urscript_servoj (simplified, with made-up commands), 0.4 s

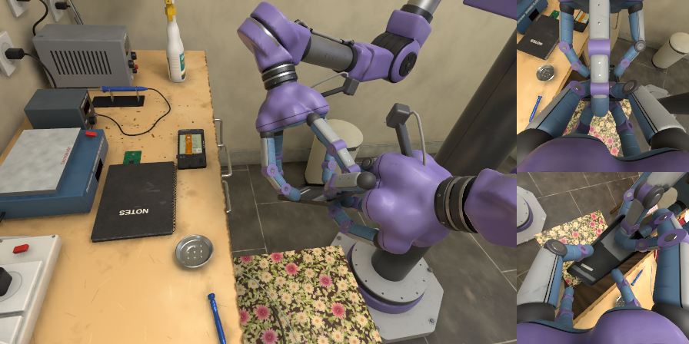R joints 21 -5 88 87 -132 62, 590 -47 882, -1 66 -75, 100 0 -1, 56, tips 0 -38 179, 116 0 177, 0 38 179, -116 0 177. L joints 21 -6 89 90 -129 106, 588 15 906, 0 -74 -67, -71 -47 53, 4, tips 0 12 179, 12 0 179, 0 -12 179, -12 0 179. Camera 903 209 1264, -44 -58 -68, -84 54 8
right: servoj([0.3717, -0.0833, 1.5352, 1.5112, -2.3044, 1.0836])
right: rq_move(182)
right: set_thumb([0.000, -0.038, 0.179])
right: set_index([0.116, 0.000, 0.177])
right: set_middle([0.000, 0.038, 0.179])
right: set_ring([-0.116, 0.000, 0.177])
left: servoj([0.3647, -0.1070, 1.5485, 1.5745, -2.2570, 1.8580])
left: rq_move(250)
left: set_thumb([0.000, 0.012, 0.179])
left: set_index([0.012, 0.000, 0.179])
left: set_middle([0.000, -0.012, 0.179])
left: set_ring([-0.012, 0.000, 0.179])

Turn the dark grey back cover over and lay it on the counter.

right: rq_move(177)
right: set_thumb([0.000, -0.045, 0.178])
right: set_index([0.134, 0.000, 0.167])
right: set_middle([0.000, 0.042, 0.177])
right: set_ring([-0.134, 0.000, 0.167])
left: rq_move(255)
left: set_thumb([0.000, 0.000, 0.172])
left: set_index([-0.006, 0.000, 0.168])
left: set_middle([0.000, 0.007, 0.168])
left: set_ring([0.007, 0.000, 0.168])
